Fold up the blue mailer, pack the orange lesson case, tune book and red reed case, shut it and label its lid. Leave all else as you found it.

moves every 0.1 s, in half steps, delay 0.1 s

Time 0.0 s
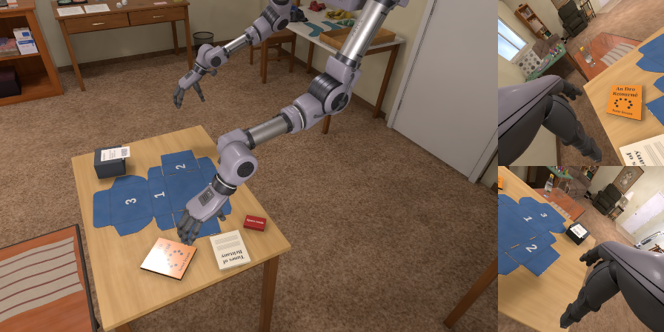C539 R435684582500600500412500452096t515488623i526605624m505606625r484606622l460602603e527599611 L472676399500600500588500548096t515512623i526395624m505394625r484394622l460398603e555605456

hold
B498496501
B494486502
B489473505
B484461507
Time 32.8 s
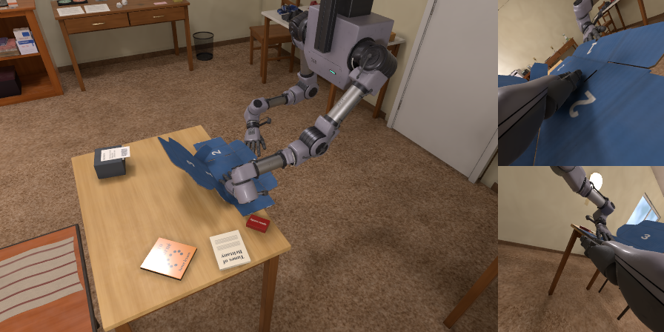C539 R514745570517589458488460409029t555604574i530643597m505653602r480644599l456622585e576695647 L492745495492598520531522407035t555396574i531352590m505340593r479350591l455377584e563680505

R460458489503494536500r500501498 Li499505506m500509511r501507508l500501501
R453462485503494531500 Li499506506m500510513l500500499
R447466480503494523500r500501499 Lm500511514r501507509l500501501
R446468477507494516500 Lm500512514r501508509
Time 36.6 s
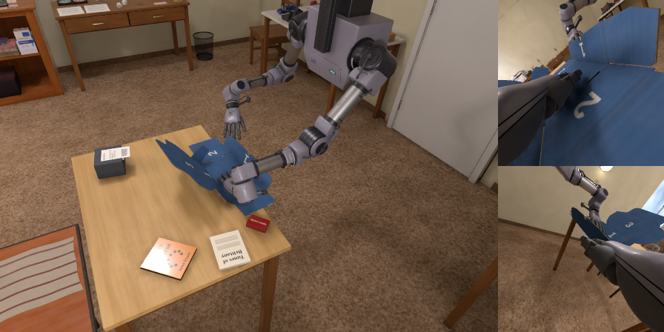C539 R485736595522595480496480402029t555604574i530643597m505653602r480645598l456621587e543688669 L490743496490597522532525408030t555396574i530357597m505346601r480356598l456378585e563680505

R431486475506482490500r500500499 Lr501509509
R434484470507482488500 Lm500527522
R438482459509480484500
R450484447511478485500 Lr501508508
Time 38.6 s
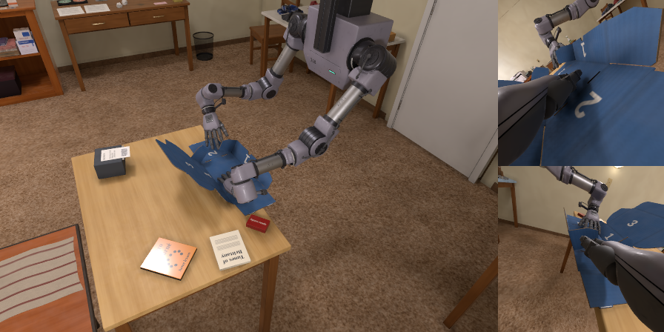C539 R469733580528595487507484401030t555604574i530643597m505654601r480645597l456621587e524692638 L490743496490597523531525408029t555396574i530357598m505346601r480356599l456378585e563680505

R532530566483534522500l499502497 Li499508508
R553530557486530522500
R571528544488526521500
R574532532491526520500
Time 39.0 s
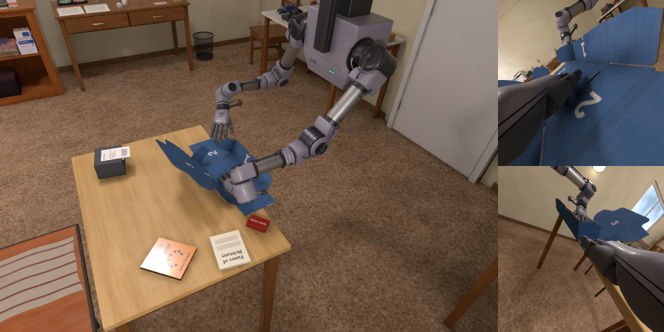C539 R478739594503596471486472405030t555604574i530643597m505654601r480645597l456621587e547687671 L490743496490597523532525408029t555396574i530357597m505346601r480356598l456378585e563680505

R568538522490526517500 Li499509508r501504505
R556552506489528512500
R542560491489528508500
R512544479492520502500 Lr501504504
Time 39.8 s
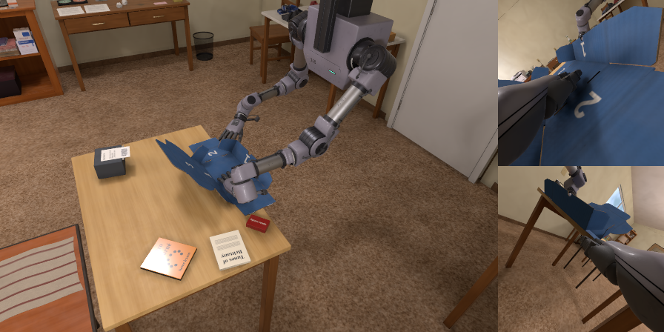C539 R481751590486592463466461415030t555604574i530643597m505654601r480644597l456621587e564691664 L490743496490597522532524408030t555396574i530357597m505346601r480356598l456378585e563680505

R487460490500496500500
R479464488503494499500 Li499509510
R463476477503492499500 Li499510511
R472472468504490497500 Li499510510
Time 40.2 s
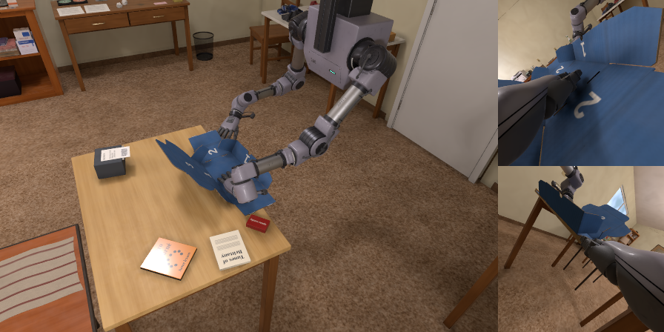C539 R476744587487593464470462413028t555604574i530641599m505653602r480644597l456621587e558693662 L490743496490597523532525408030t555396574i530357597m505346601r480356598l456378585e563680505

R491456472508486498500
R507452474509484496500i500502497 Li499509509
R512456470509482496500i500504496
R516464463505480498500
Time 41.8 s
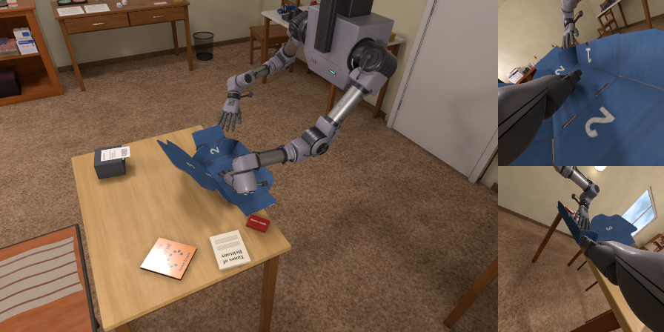C539 R482725604497597476489476404028t555604574i530639602m505654602r480644597l456622586e543669692 L492735499493598517533519408014t555396574i529366606m505369620r480358600l456378585e565683511

R481410501510480499500i500504495l500502497 L531460460497482498500i501492492m500498499r500497497
R466428474508476498500 L545464445500478500500i501494494m500479485
R453450444507470499500l500500499 L546466443502478501500m500477482
R445462421506468501500l500498502 L544466442503478499500
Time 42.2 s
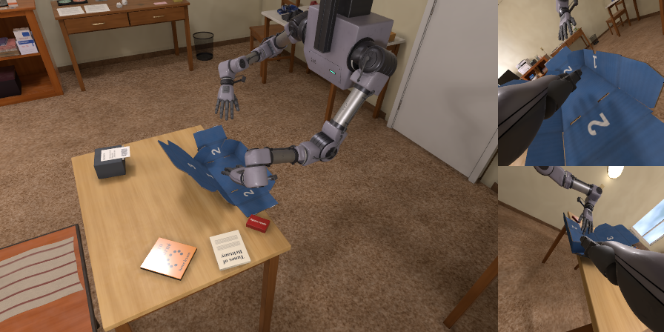C539 R476710601501598482504482402028t555604574i530640601m505654602r480644597l455624583e530662694 L498728491491598516545518412023t556396574i530358598m505358613r480356598l456378585e573687508

R439462416506466501500 L542466445503478499500i500499499m500493493
R438460418506466501500 L527478467502484501500m500497497
R442460419506468501500 L509494489
R460472444504478500500
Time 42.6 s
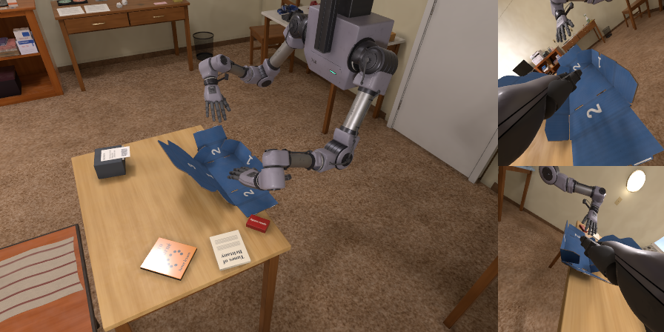C539 R464701584504599487529486405028t555604574i530641601m505654602r480644597l456622585e518685656 L505722482489598515556519420029t555396574i530357597m505347602r480356598l456378585e585689500

hold
R501502498502498501500
hold
hold
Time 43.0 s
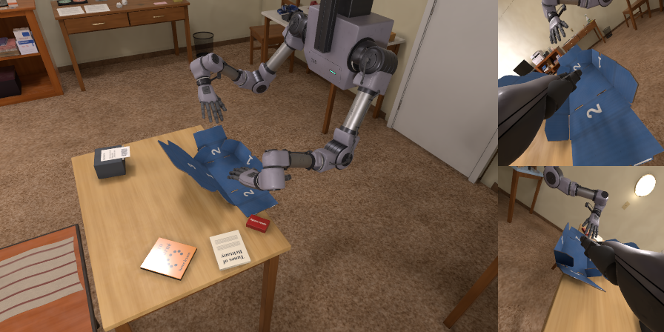C539 R461699579504599489536488407028t555604574i530641600m505654602r480644597l456622585e512686640 L505722482489598516556519420029t555396574i530357597m505347602r480356598l456378585e585689500

hold
R497500501 L500500500
R495500502 L500500500
L499500497
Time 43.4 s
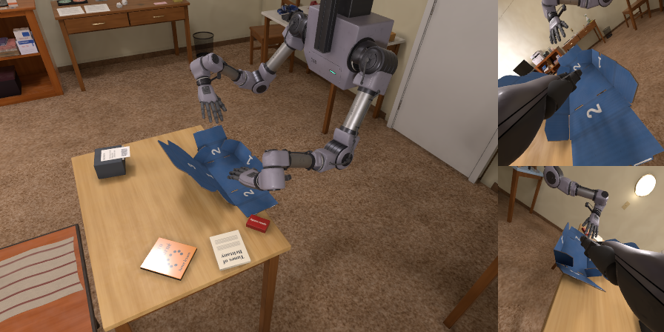C539 R460698579504599489536488407028t555604574i530641600m505654602r480644597l456622585e511685640 L505722482489598516556519420029t555396574i530357597m505347602r480356598l456378585e585689500

R497500498 L499500497
hold
hold
hold
Rt505498501i500501499m500499501
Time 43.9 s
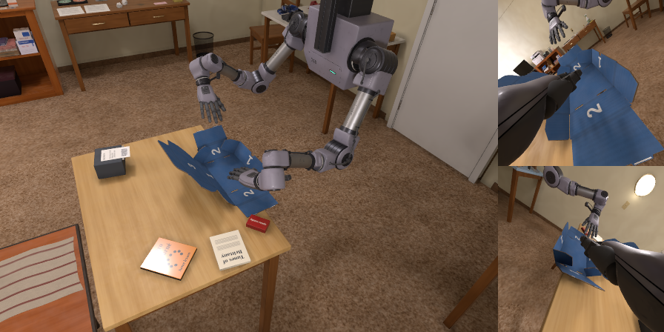C539 R460698579504599489536488407028t555604574i530641600m505654602r480644597l456622585e511685640 L505722482489598516556519420029t555396574i530357597m505347602r480356598l456378585e585689499

Rt520479513i499492508m500492508r500498503
Rt520450532i498483515m500482515r501489511l501497504
Rt495423544i497473519m500469517r502481516l502492509
Rt452411537i497474515m500469514r503475517l504484515
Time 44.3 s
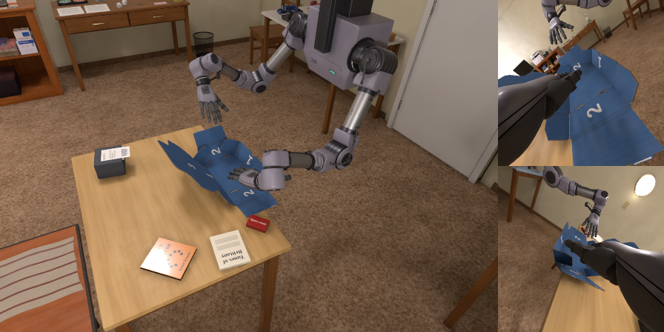C539 R460698579504599489536488407048t577571596i528628612m505640614r481637605l456620588e511685639 L505722482489598516556519420029t555396574i530357597m505347602r480356598l456378585e585689499

Rt443432518m500478508r503473514l504483514
Ri499492504m500485504l502489508
Rt484484497
Rt493494498
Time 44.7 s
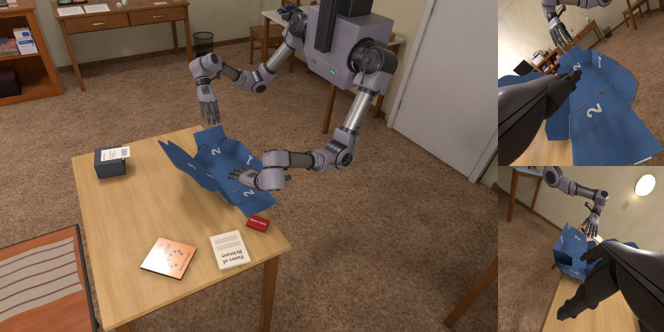C539 R460698579504599489536488407096t519490624i526606624m505608625r484607622l460601604e511685639 L505722482489598516556519420029t555396574i530357597m505347602r480356598l456378585e585689499

Rm500498500
hold
hold
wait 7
R505498482498498499500t499509501i499494501m500496500r500496500l501497502 L509504484502496501500
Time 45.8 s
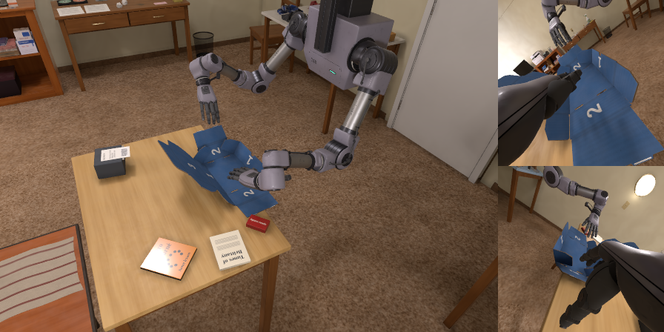C539 R460698579504599489536488407096t516488623i526606624m505606625r484607622l461601604e511685639 L505722482489598516556519420029t555396574i530357597m505347602r480356598l456378585e585689499

R512494463497494498500t499512501i499490501m500493500r501493500l501494503 L518506469503490502500
R514492450495492497500t500513501i499489500m500490500r501490500l502492504 L523506458503488502500
R513494452497492498500t500511500i499490500m500490500r501490500l502491504 L521506459503490504500
R511494456497492498500t500511500i499490500m500489500r501490500l502491503 L520508465503490504500
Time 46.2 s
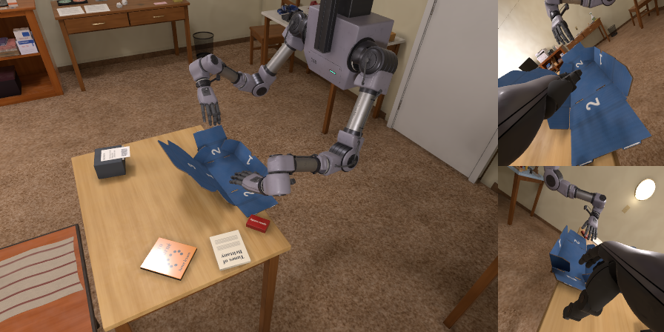C539 R462697571506599486539485409080t515501624i525594625m505597625r485597622l462594607e512686629 L509723475487598517561521424029t555396574i530357597m505347602r480356598l456378585e592688493

R514492455497494498500t500511500i499490500m500489500r501490500l502490501 L520510465503488504500
R515494453497494498500t500511500i499490500m500489500r501490500l502490500 L520508463503488504500
R512494454497492498500t500511500i499490500m500489500r501489500l502491500 L520508463503490502500
R511492456495492497500t500510500i499489500m500489500r501489500l502491500 L518508464503490502500
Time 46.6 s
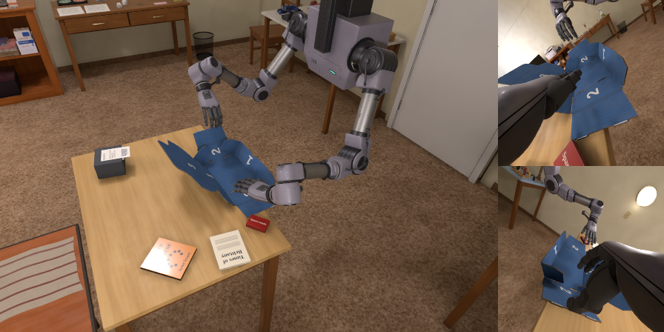C539 R465696561509598484544482412053t515514624i524581625m505583625r486584622l465580609e513686617 L513725467483597518567525430029t555396574i530357597m505347602r480356598l456378585e599687488

R511492456495492497500t500509500i499489500m500489500r501489500l502490500 L518506464503488504500
R512494454496494500500t500509500i499489500m500490500r501489500l502490500 L520508463503488504500
R515494453497494498500t500509500i499489500m500490500r501489500l502490500 L518508464503488504500
R514494455497492498500t500509500i500495500m500489500r501489500l501495500 L503510470503488504500
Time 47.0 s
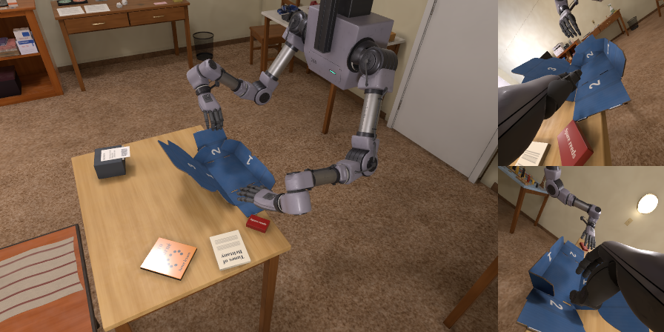C539 R468695551511598481548478415027t515526624i522567626m505570625r487570622l468568609e514685607 L517727459479596518572528436029t555396574i530357597m505347602r480356598l456378585e605685483

R512496458497492498500t500503500i500495500m500495500r501494500l501495500 L488514480503488504500
R511510465500496500500t500503500m500496500r500496500 L475518488502488501500
R514526471503498504500t500502499i500497499m500499499 L469518490502486501500
R516536475506500506500t501508497i500495498m500497499 L466518490501486503500
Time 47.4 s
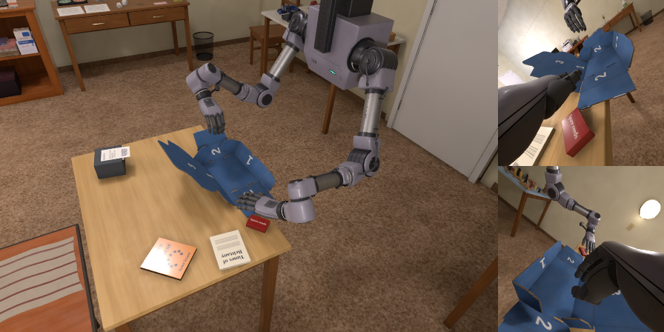C539 R470696542513597481552477418014t515532624i522561626m505562625r488561622l469562610e517684599 L513730455476595518577530444029t555396574i530357597m505347602r480356598l456378585e601684483

R516540475507500504500t500499500i500499500m500501500 L468518491501486503500
R515540477507500504500t500502500i500499500m500499500 L466518490501486503500
R514542478507500504500t500507498i500497499m500498499 L464518491501486503500
R509550484t501512496i500494498m500496499 L465518492501486503500
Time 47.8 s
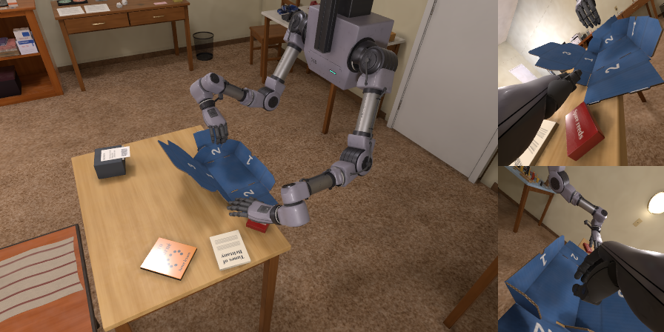C539 R474704537509599486553483417009t515535623i521558625m505560625r488561622l469561609e524684592 L506734453472595517582533453029t555396574i530357597m505347602r480356598l456378585e595685485

R505562491t501508498i500496499 L466518495501488503500
R504568497t499492503i500505502m500502501 L461524508501496503500
R504566497 L456528521501506503500
R502568497 L454528529501510503500
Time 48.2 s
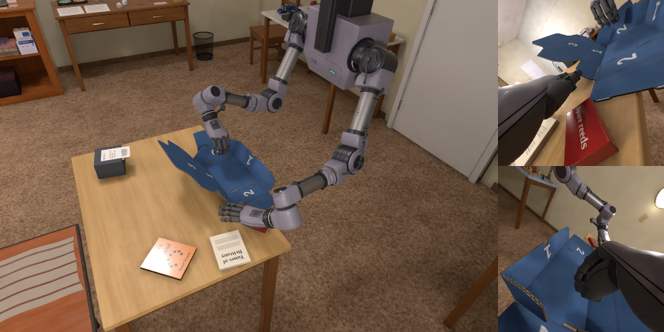C539 R475718535509599487553484417004t515539623i521557625m505559624r488561622l469561609e527686593 L498739453469594516584535458029t555396574i530357597m505347602r480356598l456378585e586683487

R500564496 L461524529499510502500
R501554498 L497512526499516502500
R500536500 L536498522500522500500
R504522500 L554488519497528496500
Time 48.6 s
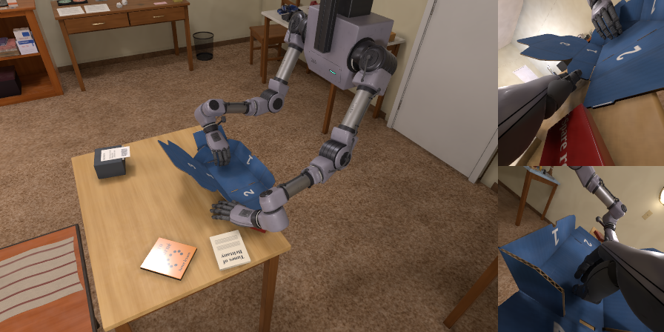C539 R474729534509599487553484417009t516536624i522560625m505560625r488561622l469561609e526686594 L493742459470593520578536449029t556396574i530357597m505347602r480356598l456378585e582682488

Rt498496502 L552480518494530494500
Rt498494502 L546474521493526492500
Rt497493502 L540474531494518490500
Rt496492502 L534476549492500489500
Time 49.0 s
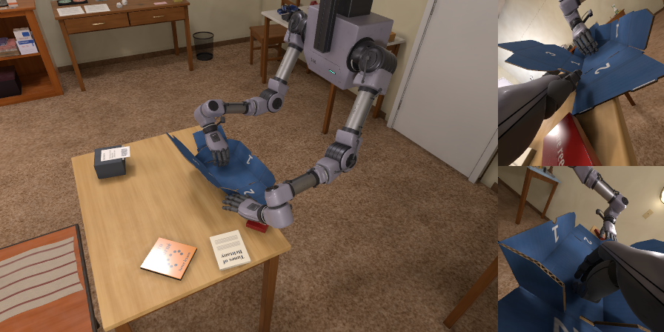C539 R474730535508599487553485416007t517538623i522560625m505560625r488561622l469561609e526686594 L502738463477595521569531435029t556396574i530357597m505347602r480356598l456378585e586684488

Rt496492502 L526480567492484489500
Rt495492503 L513486579493476492500
Rt495491503 L498488577494474494500
L488494576497474496500
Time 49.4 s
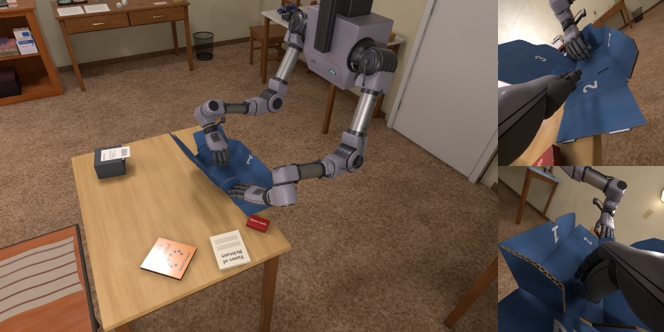C539 R474729535508599488553485416008t516537624i522560625m505560625r488561622l469561609e527686593 L507734478483598513578521441029t556396574i530357597m505347603r480356598l456378585e598694505

Rt495489502 L480500573499474497500m500499499
L468508565498476499500
Rt495488502 L464514556498478499500
L477510533498486499500
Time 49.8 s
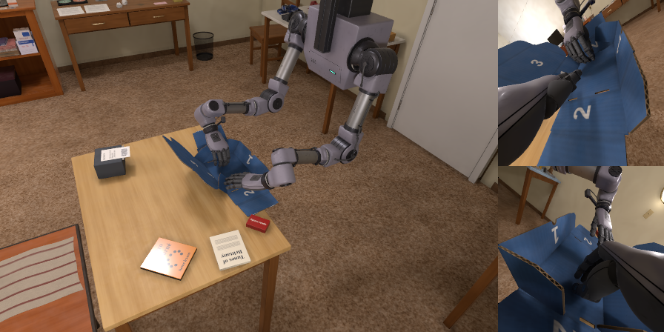C539 R475729534508599488553485416009t516536624i522560625m505560625r488561622l469561609e527686593 L501735493482598509588520457029t556396574i530357597m505346602r480356597l456378585e594697526

Rt494488502 L497502505500498500500
R508520498498500499500t494486502 L526492469500506500500
L549484440500512500500
Rt494486503 L555484423500514500500m500500499
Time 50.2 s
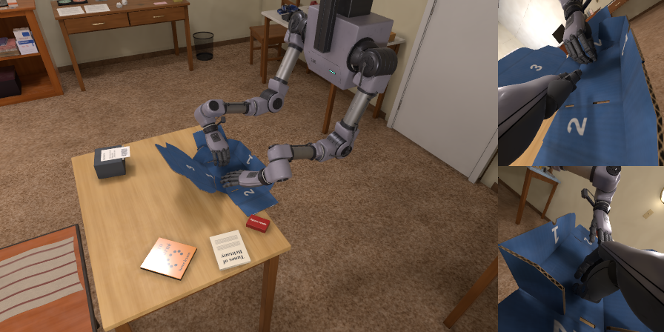C539 R475729534508599487553485416009t516536624i522560625m505560625r488561622l469561609e527686593 L503734492482598508589520458029t556396574i530357597m505346602r480355597l456378585e598698520

Rt494486503 L548488419500512500500m500501500
L549494417502508501500
Rt494486502 L555502426
L573506451502500501500
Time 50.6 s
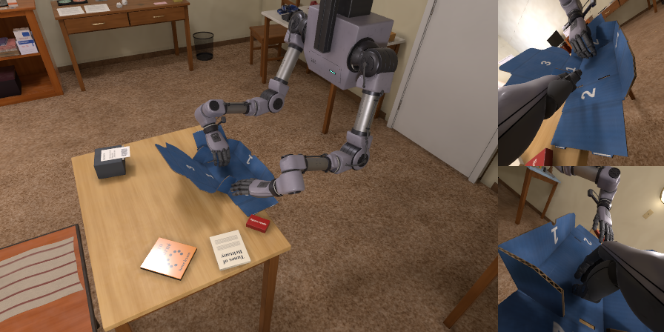C539 R475729534508599487553485416010t516535624i522560625m505560625r488561622l469561609e527686593 L514732475482598510585520451029t556396574i530357597m505347602r480355597l456378585e609694500

Rt493485502 L588506478501500503500
L593506497503500502500
L590504507504498500500
R503522502 L585502524509496496500
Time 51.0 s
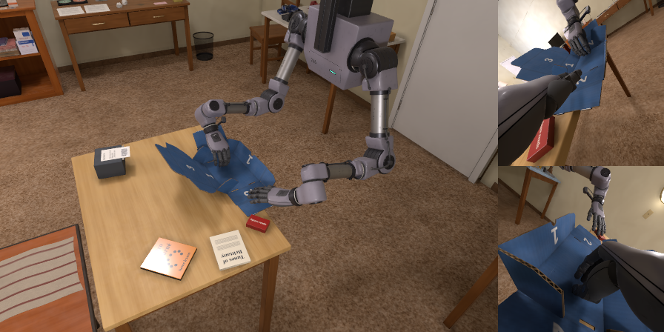C539 R475729534508599487553485416011t515534624i522560625m505560625r488561622l469561609e527686593 L532733471481597512585522452029t556396574i530357597m505347602r480355597l456378585e632688492

L580500542513496493500
L577500550514496492500
Rt493484502 L575502551514494492500
L549512552511496492500
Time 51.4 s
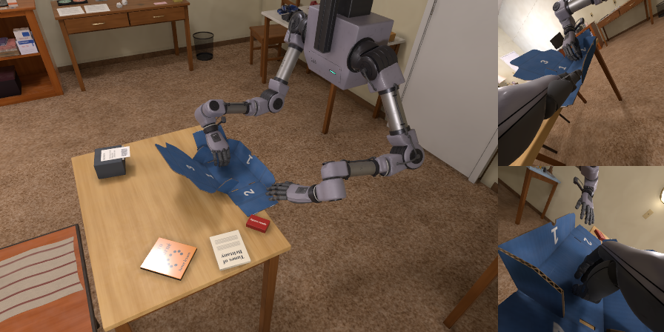C539 R475729534508599487553485416010t515534624i522560625m505560625r488561622l469561609e527686593 L547733479484597518587522456029t556396574i530357597m505347602r480355597l456378585e647681490

L519524552509496496500
Rt493485501 L500530553509496496500
L498528545507498495500
L481506510507506492500
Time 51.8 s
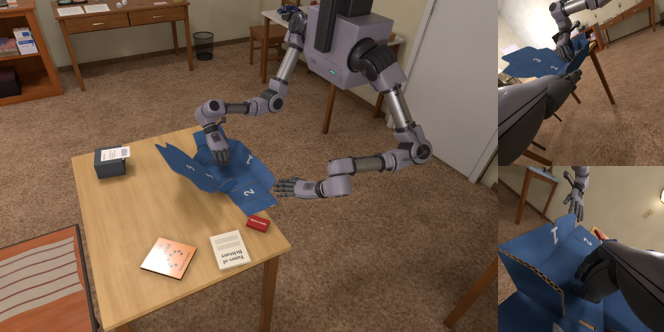C539 R475729534508599488553485416011t515534624i522560625m505560625r488561622l469561609e527686593 L553738492488596526590522461029t556396574i530357597m505347602r480355597l456378585e652684501

L463484477508510490500
Rt494483503 L469482474506508494500
L490492490m500499500
hold
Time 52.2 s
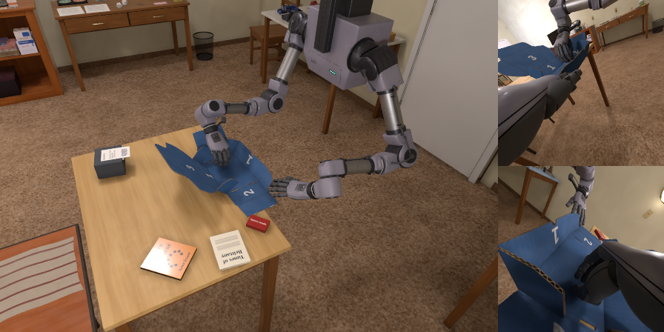C539 R475729534508599487553485416011t516534623i522560625m505560625r488561622l469561609e527686593 L548737489494595530589519458029t556396574i530357597m505348602r480355597l456378585e643687498

hold
Rt494484503
Lm500499499
R503522502 Lm500499498
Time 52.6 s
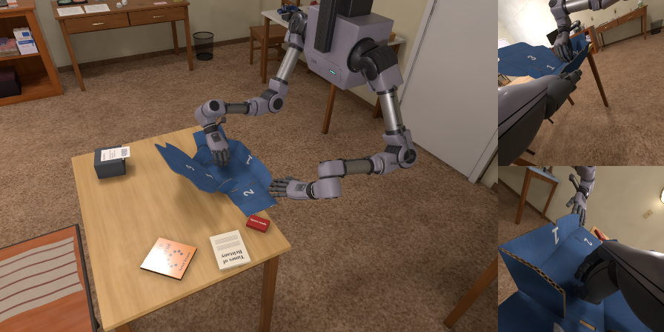C539 R475729534508599487553485416011t515534624i522560625m505560625r488561622l469561609e527686593 L548737490494595530588519457029t556396574i530357597m505347603r480355597l456378585e643687498

Rt494484502 L503500499m500500499
Lm500499498
Lm500499499
L502500501
hold
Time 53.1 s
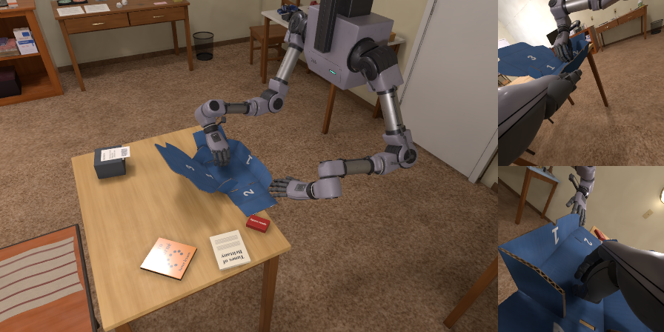C539 R475729534508599487553485416011t515534624i522560625m505560625r488561622l469561609e527686593 L548737490494595530588519457029t556396574i530357597m505347602r480355597l456378585e643687498

L489494491502502497500
L467482473505508491500m500499499
L447474464509514489500
Rt495484502 L437472469511520485500
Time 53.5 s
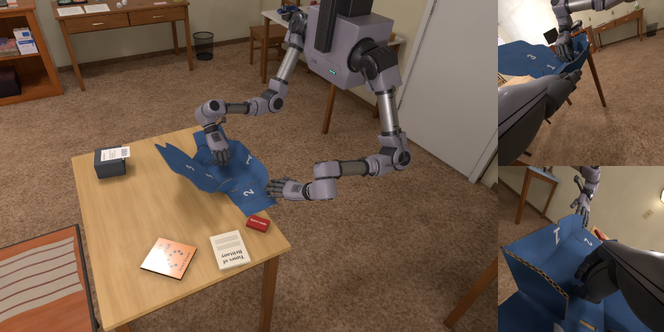C539 R475729534508599487553485416011t515534624i522560625m505560625r488561622l469561609e527686593 L542734485501594534587516453029t556396574i530357597m505347602r480355597l456378585e632689495

L434476484510522483500
L433480497507524483500
L434486511505524487500
L439492528504520489500
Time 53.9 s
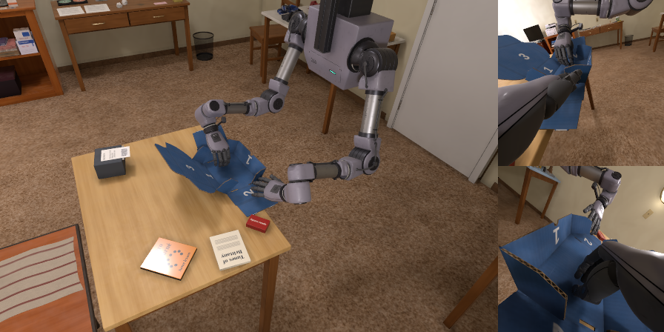C539 R475729534508599487553485416011t516534624i522560625m505560625r488561622l469561609e527686593 L528729484518591538579510439029t556396574i530357597m505347602r480355597l456378585e602692496

Rt494485502 L451498543503516490500
L463502555501512494500
L476508560502512497500
L490514559501514498500
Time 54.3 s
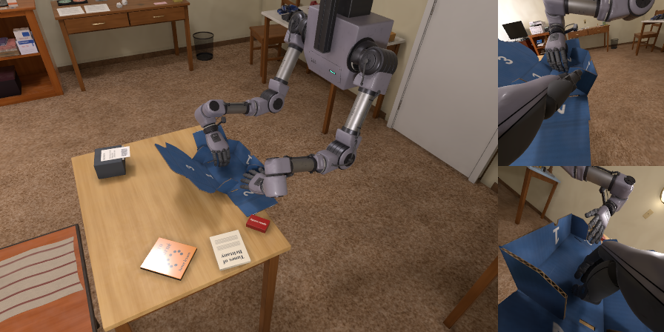C539 R475729534508599487553485416011t515534624i522560625m505560625r488561622l469561609e527686593 L520729493526589537573507432029t556396574i530357597m505346601r480355597l456378585e589692502

L500514546500512500500
L503508523m500501501
Rt494485503 L511500488499492502500
L528494454497476505500
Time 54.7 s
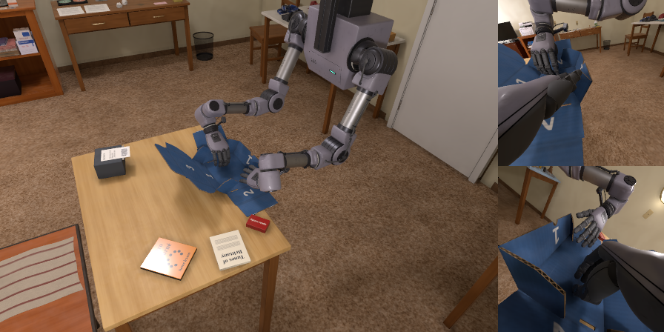C539 R475729534508599487553485416010t515535624i522560625m505560625r488561622l469561609e527686593 L520731500527589536570508429029t556396574i530357597m505347602r480355597l456378585e587693509

L545496440493466512500
L554502445488466521500
Rt493484502 L557510459485466526500
L560518470484466525500
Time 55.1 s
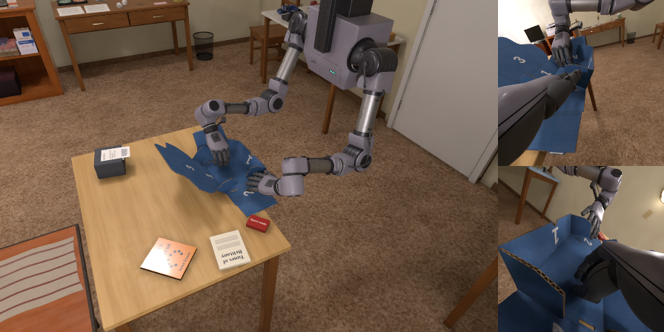C539 R475729534508599487553485416011t515534624i522560625m505560625r488561622l469561609e527686593 L529731488505594533584514448029t556396574i530357597m505347602r480355597l456378585e613694501

L567524478484466525500
L571530487486466524500
L570532507486468524500
L569530529484472521500
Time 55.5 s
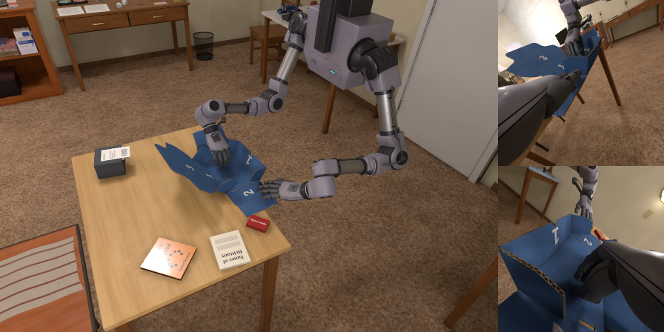C539 R475729534508599487553485416011t515534624i522560625m505560625r488561622l469561609e527686593 L543737485481596521591525469029t556396574i530357597m505347602r480355597l456378585e645688502

L560528545486476517500
L551534549486474517500
L536546546491472516500
L518560542497470514500
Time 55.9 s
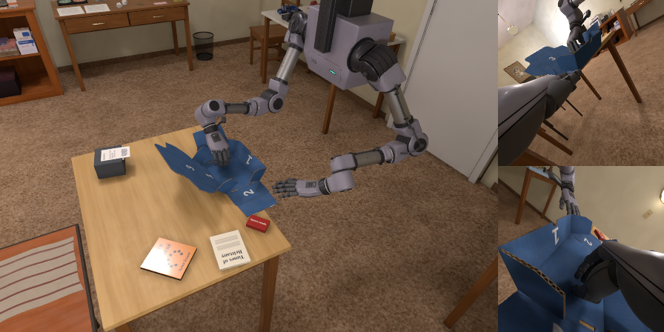C539 R475729534508599487553485416011t515534624i522560625m505560625r488561622l469561609e527686593 L553745495466594507592535484029t556396574i530357597m505347602r480355597l456378585e660684521

Rt494485502 L492550523500476509500
L468528496500488504500
L451506473499496502500
Rt495484502 L449498465500498500500
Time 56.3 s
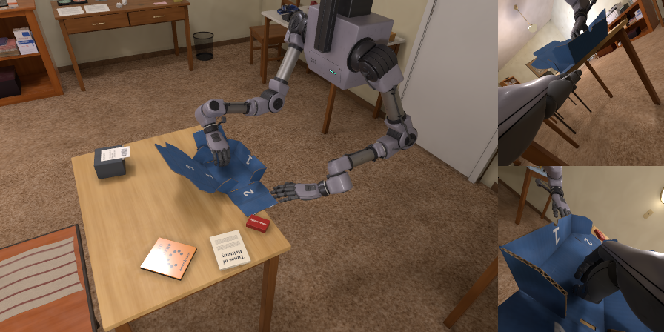C539 R475729534508599487553485416010t515535624i522560625m505560625r488561622l469561609e527686593 L548751496461592502592539495029t556396574i530357597m505347602r480355597l456378585e655688531

L462486474
L483466486500502500500
L488458489499506497500m500499499
L477468480500510496500
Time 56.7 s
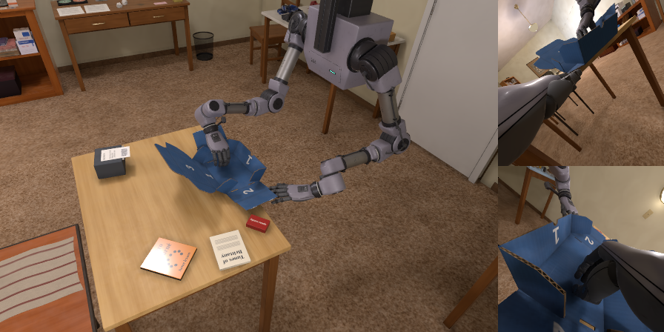C539 R475729534508599487553485416011t515534624i522560625m505560625r488561622l469561609e527686593 L541747491461592503592539494029t556396574i530357597m505348604r480356597l456378585e649691528

L466468483500512496500
L471456498499514493500
Rt496485503 L479454513499516490500
Rt497486503 L480456519498518492500i501496495
